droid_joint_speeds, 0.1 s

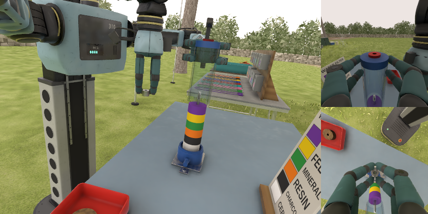R joints 106 43 -91 111 -76 95 120, 423 -133 207, 0 0 -100, -61 79 0, 0, tips 18 -5 131, 19 9 131, -19 8 131, -19 -7 131. L joints 93 46 -99 108 -133 -10 -48, 532 -44 305, 37 -93 0, -93 -37 0, 51, tips 19 33 130, 19 -34 131, -19 -34 131, -19 34 131. Torso joints 629. Base. Camera 699 -519 320, -48 81 -32, 84 53 9

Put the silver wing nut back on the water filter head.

[0.00, 0.00, 0.00, 0.00, 0.00, 0.00, 0.00, 1.00, 0.000, 0.000, 0.000, 0.000, 0.000, 0.000, 0.000, 0.000, 0.000, 0.000, 0.000, 0.000, -0.11, 0.00, 0.04, 0.00, 0.00, 0.00, -0.08, 0.67, 0.000, 0.000, 0.000, 0.000, 0.000, 0.000, 0.000, 0.000, 0.000, 0.000, 0.000, 0.000, 0.000, 0.000, 0.000, 0.00]
